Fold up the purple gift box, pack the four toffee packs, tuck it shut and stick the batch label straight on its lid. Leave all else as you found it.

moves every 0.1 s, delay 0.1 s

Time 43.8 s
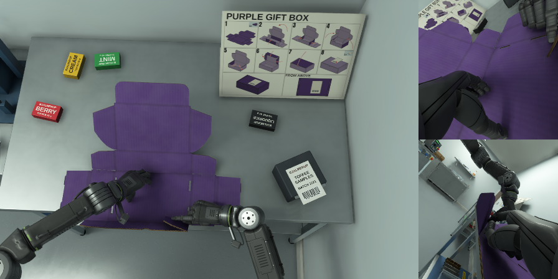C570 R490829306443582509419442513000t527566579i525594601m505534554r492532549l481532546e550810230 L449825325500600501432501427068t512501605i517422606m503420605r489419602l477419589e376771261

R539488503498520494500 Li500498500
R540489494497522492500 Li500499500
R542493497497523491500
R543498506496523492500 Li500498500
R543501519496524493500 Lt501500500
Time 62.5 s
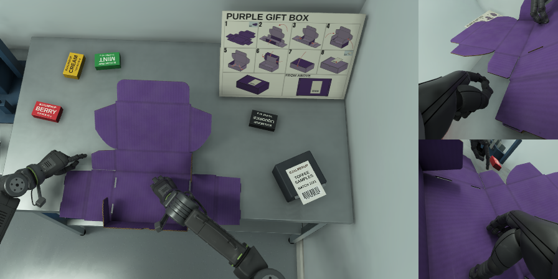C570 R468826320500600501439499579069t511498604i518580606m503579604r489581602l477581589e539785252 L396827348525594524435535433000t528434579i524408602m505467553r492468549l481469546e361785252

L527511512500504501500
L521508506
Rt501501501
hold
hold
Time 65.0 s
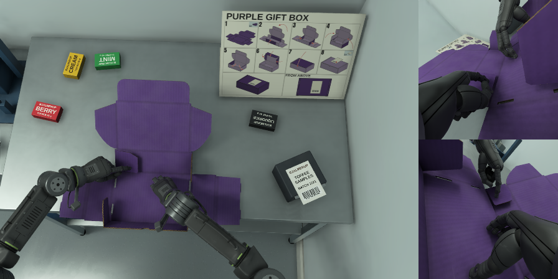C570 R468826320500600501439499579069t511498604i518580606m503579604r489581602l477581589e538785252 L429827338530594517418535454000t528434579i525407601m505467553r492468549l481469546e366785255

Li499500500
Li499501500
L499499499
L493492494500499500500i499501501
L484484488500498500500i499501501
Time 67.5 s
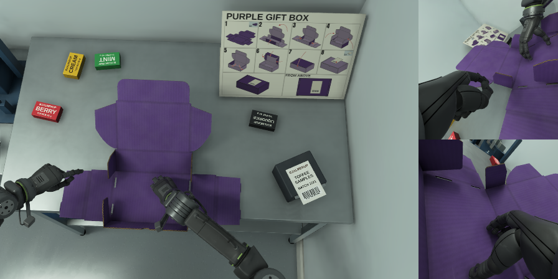C570 R468825320500600501439499579069t512499604i518580606m503580605r489581602l477581589e539785252 L397803322520596521432529432000t528434579i524408602m505467553r492468549l481469546e338769233

L478537513502486498500e498508497
L482541533504487496500
L485542543506488496500
L487543542506489496500
L492542531505492497500
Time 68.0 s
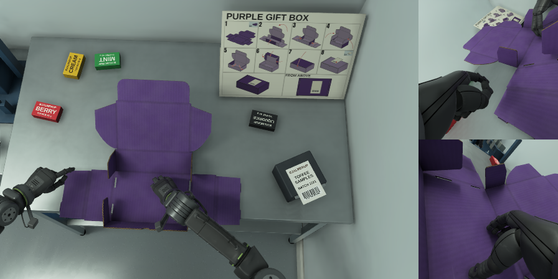C570 R468825320500600501439499579069t512498605i518580605m504580605r489581602l477581589e539785252 L390818332521594528446535423000t528434579i524408602m505467553r492468549l481469546e340774235

L495540518
L498535508502497500500
L500529501
L501519495
L501511490
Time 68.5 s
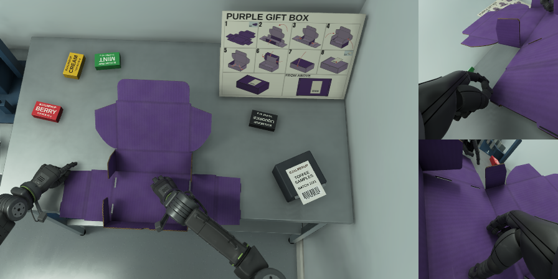C570 R468825320500600501439499579069t512498605i518580605m504580605r489581602l477581589e539785252 L389831337521593532450538422000t528434579i524408602m505467553r492468549l481469546e343781238

L500506487
L500503485t500501501
L500502484e492493492
R501503499 L501502484
L501501488t500503503i501502500
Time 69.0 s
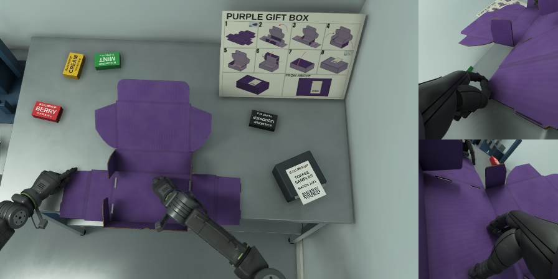C570 R468825320500600501439499579069t512498604i518580605m504580605r489581602l477581589e539785252 L388832332520592532451538422000t527433577i523406601m505467553r492468549l481469546e340779234

Lt500503504
Lt500504504
L501502497t500504504i502503501
Lt500504504
hold
L501501499t500505505
R501506499 L501495504
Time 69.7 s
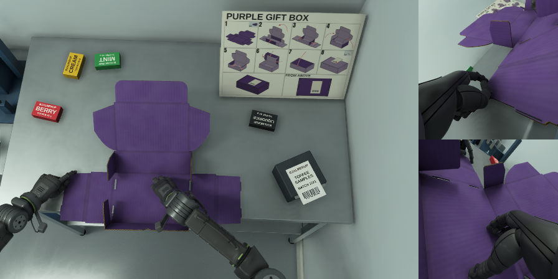C570 R468825320500600501439499579069t512498604i518580605m504580605r489581602l477581589e539785252 L388832330520593532451538422000t527433578i524406601m505467553r492468549l481469546e339779233

R501509499 L501487508i502504502
R501510499 L501471502t500504505i501504502
L501459494t500500501i500501501
L501464491t500497498i499499500
L501478493t500497496
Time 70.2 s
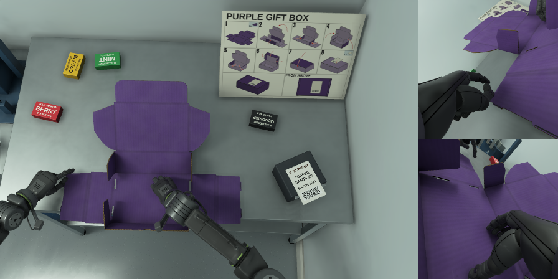C570 R468826320500600501439499579070t511497604i518580605m503579604r489581602l477581589e539785252 L388822330520593532450538422000t527437582i525409603m505467553r492468549l481469546e338775232

hold
hold
hold
L501499500
L501499497
L502500479496497499500
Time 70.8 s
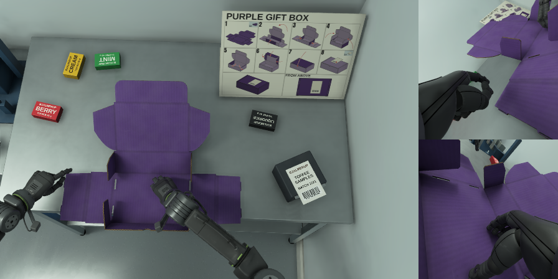C570 R468826320500600501439499579070t511497604i518580605m503579604r489581602l477581589e539785252 L388820329520593532450538422000t527435579i525408602m505467553r492468549l481469546e337774231

L502501458493493499500
L503501442490490498500
L503502434489488498500
L504502431488488498500
L504503431488488498500
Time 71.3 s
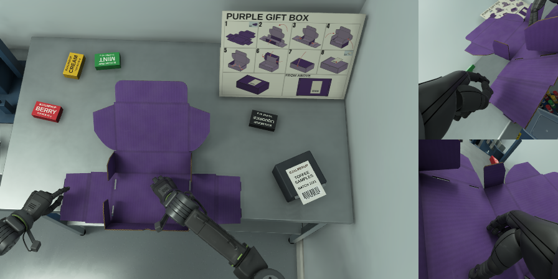C570 R468826320500600501439499579070t511497604i518580605m503579604r489581602l477581589e539785252 L389821309519595524461529413000t527435579i525408602m505467553r492468549l481469546e330771218

L504506433489488498500
L504513438491487498500
L504528455498487497500
L505541473504487497500
L506549490510488496500
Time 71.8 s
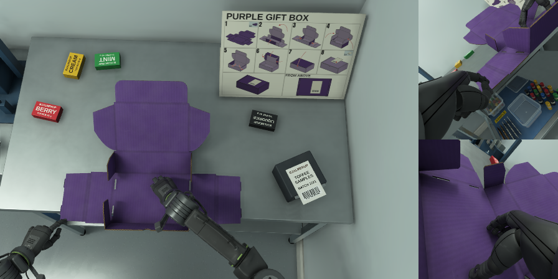C570 R468826320500600501439499579070t511497604i518580605m503579604r489581602l477581589e538785252 L390828288518596520478524405000t527435579i525408602m505467553r492468549l481469546e326772205

L507548500514489496500e505517515
L508539508515491496500
L507529514516493496500
L506519518515495496500
L505513519514497497500
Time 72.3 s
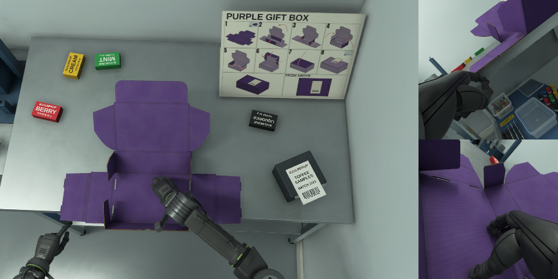C570 R468826320500600501439499579070t511497604i518580605m503579604r489581602l477581589e538785252 L392842291519590540491542410000t527435579i525408602m505467553r492468549l481469546e329779212

L504508514
hold
hold
hold
hold
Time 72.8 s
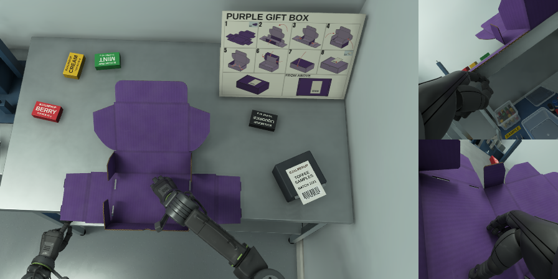C570 R468826320500600501439499579070t511497604i518580605m503579604r489581602l477581589e538785252 L393844295520586547493549413000t527435579i525408602m505467553r492468549l481469546e330782214

hold
L499491501
L498482501
L498474501
L499470500499500500500
L501465500i500499499
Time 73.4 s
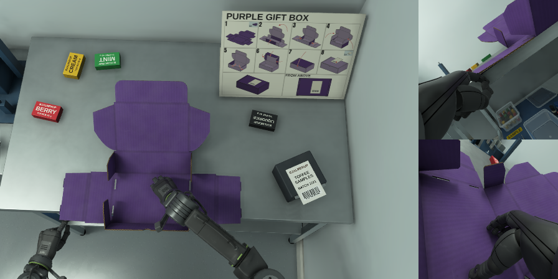C570 R468826320500600501439499579070t511497604i518580605m503579604r489581602l477581589e538785252 L392838295520586547493549413000t527435579i525408603m505467553r492468549l481469546e329779212

L503463500
L507460500499500501500i499498499
L512459500498501501500
L516459500497501500500
L519460500495501500500
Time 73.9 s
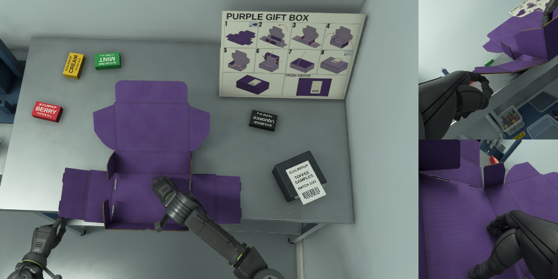C570 R468826320500600501439499579070t511497604i518580605m503579604r489581602l477581589e538785252 L394823295520587545493547412000t527435579i524408602m505467553r492468549l481469546e327774210

L522461501492503500500
L525462502488504500500
L527464505485506501500i501499499e508485526
L530467508484507501500e512483533
L533470510484508502500
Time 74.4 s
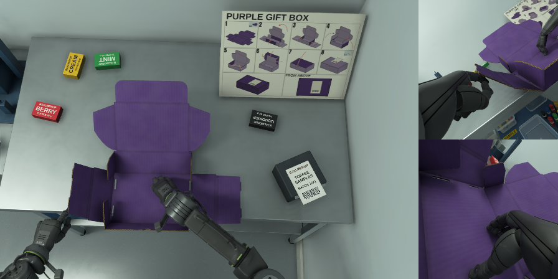C570 R468826320500600501439499579070t511497604i518580605m503579604r489581602l477581589e538785252 L403809296521593531489534407000t527435579i524407601m505467553r492468549l481469546e330770217

L535473512484508502500i501500500
L538476513485509503500
L539479514486510504500i501501501
L541484516488512505500
L541489517491514507500i501499500
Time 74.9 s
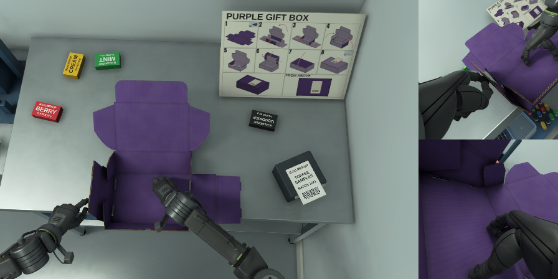C570 R468826320500600501439499579070t511497604i518580605m503579604r489581602l477581589e538785252 L417800301520598509476514404000t527435579i524409602m505467553r492468549l481469546e339764234

L542496515494516509500e535488539
L542503511498518509500i501498499e534491534
L540513508500518509500
L536522506502517507500
L529530505503516506500i502497499
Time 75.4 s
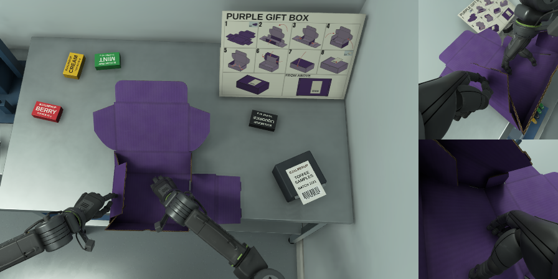C570 R468826320500600501439499579070t511497604i518580605m503579604r489581602l477581589e538785252 L432802305509600501454505411000t527435579i523409602m505467553r492468549l481469546e351761247

L522537504503515505500i502496499
L512541504503514504500
L503541504503512504500
L500531502
L499520501i501501500
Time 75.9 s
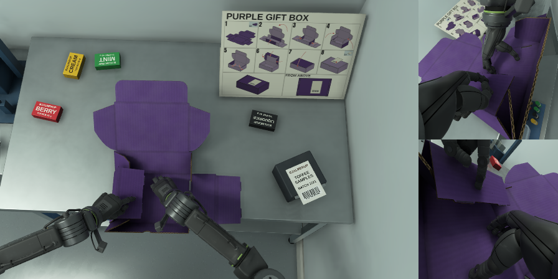C570 R468826320500600501439499579070t511497604i518580605m503579604r489581602l477581589e538785252 L437816306504600504439506421000t527435579i525404601m505467553r492468549l481469546e355767250

L499509501500502501500
Li500503501
Li500504501
Lm499499501
Li499504501
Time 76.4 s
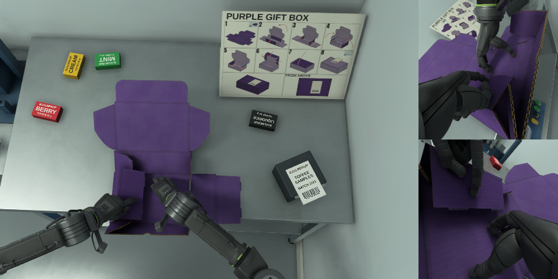C570 R468826320500600501439499579070t512498604i518580605m503580604r489581602l477581589e538785252 L437817307504600505437506423000t527435579i526404600m505466553r492468549l481469546e355768250

L496496501500502500500i499503501
Re500503499 L490481503501508499500e491490493
Re500503499 L481467505502512497500e484486487
L472457506504513495500i499504502e478485481
L465454504505511494500i499504502m501501500
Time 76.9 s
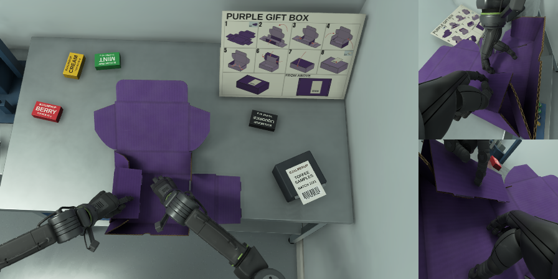C570 R468826320500600501439499579070t512497604i518580605m503579604r489581602l477581589e538785252 L432809308506600507430509429000t527435579i525405600m504466554r492468549l481469546e351765247

L460454501506508493500i499505502
L458453493507502493500i499505502
L459451481508494492500i500504502
L466457476507489493500i500499500
L478470481
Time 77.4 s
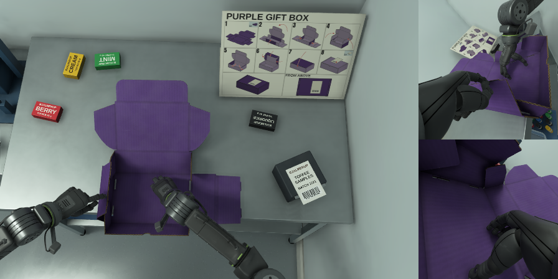C570 R468826320500600501439499579070t511497604i518580605m503579604r489581602l477581589e539785252 L417791304516597517431523432000t527435579i524411603m505466554r492468549l481469546e338762233

L489485489502494497500i500497499
hold
L500499499
hold
hold
Lt500501502
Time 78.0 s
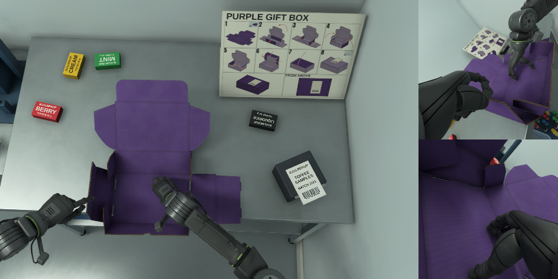C570 R468826320500600501439499579070t511497604i518580605m503579604r489581602l477581589e538785252 L414787302518596520435527429000t527435579i524408602m505466554r492468549l481469546e335762229

Lt499511512i499501501m500501509r500501502
Lt495537525i496502501m499493531r500502521l501503510
Lt491560525i495503502m499469547r498481547l500497532
Lt488563513i495502501m498451540r498452549l497470544
Lt489545500m499455521r498441530l492443529
Lm500474504r499457507l495447509
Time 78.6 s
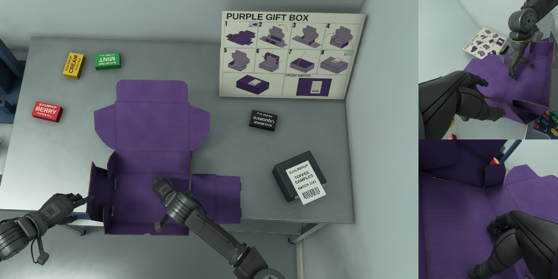C570 R468826320500600501439499579070t511497604i518580605m503579604r489581602l477581589e538785252 L414787302518596519435526429062t518496607i518410604m503432604r490441601l477457587e335762229

Lm500485500l499472496
Lr500494499l501490495
Lt500497501i500501500m500501500r500501500l501497499
L514505495500495500500t500490501i500506500m500510499r500507500l501502501
L532513488500487501500t500485501i500510500m500511500r500512500l501507504
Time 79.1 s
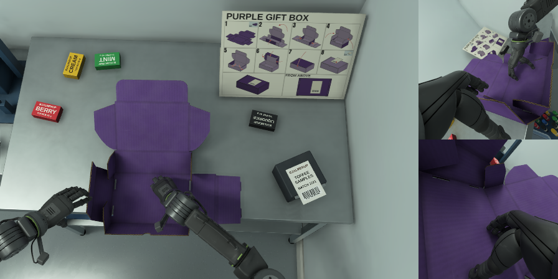C570 R468826320500600501439499579070t511497604i518580605m503579604r489581602l477581589e539785252 L414787302518596520435526429081t513509604i517415606m503414606r489412602l476413586e336762229

L545518483500482500500m500512500r500511500
L549518482501480500500t500490499i500509499m500512500r500511500l500505503e522499531
L547516482501481499500t500489500i500511500m500512500r500512500l500508502e528498534
L545515483501481499500t500488500i500512500m500512500r500512500l500511502
L544516483502482499500t500494500i500510500m500505500r500510500l500512501
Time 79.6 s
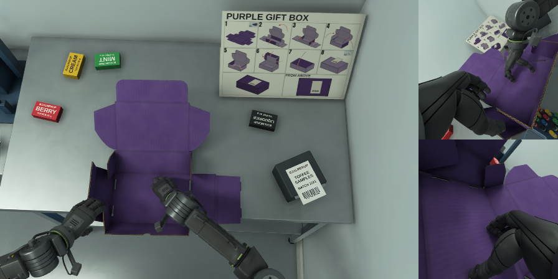C570 R468826320500600501439499579070t511497604i518580605m503579604r489581602l477581589e538785252 L430794296512597523453526416045t513489604i517431605m503433605r489431602l477425591e344761240

L542517484502483499500t500497500i500505500m500505500r500505500l500506500e541501538
L535521487502486498500t500497500i500503500r500503500l500504500e537499531
L526526491502490498500t500496500i500502500l500504500e530498523
L517531495502493499500t500501500i500501500l500501500e525499517
L510532498501495500500t500499500l500502500e518498512
